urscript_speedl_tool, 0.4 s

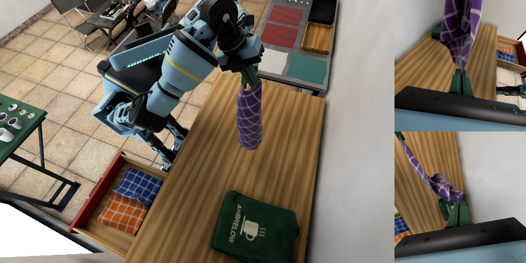R 139 429 416, 51 85 -16, 79 -53 -32, 2. L 191 739 684, -12 57 -81, -97 9 21, 2. Base. Camera 1852, -5 86 51, 100 5 0

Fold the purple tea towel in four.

speedl(in_tool([-0.048, -0.058, 0.034, 0.06, 0.04, 0.00]), a=5) # right
rq_move(254) # right
speedl(in_tool([0.032, -0.013, -0.085, 0.00, -0.31, 0.21]), a=5) # left
rq_move(245) # left
set_base([0.000, 0.000, 0.000])
